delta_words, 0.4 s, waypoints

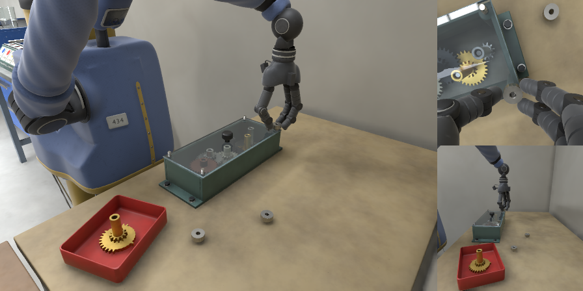R 168 359 796, -1 100 -1, 90 1 44, 21, tips 0 -22 176, 15 22 178, -15 21 178. Base. Camera 1283, 0 48 88, 100 0 0

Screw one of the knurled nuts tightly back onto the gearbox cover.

R right 2 up 2 near 1 ccw 47 open 6t500496500i500502500m500503500 B500500500
